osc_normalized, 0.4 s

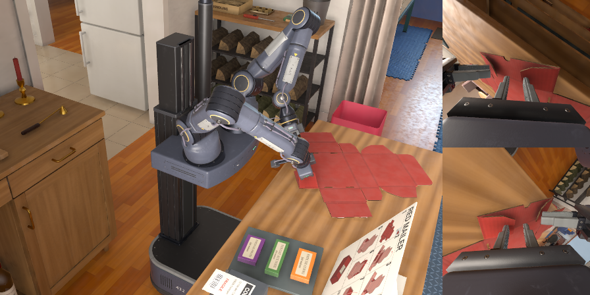R 433 -47 42, 0 65 -76, -62 59 51, 30. L 381 40 40, 57 -31 -76, -23 83 -51, 30. Base. Camera 783 -1352 990, -39 74 -55, 87 49 3

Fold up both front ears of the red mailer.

[0.030, -0.028, 0.046, -0.093, -0.178, -0.094, 0.45, -0.006, 0.038, 0.050, 0.203, -0.007, 0.077, 0.46, 0.000, 0.000, 0.000]
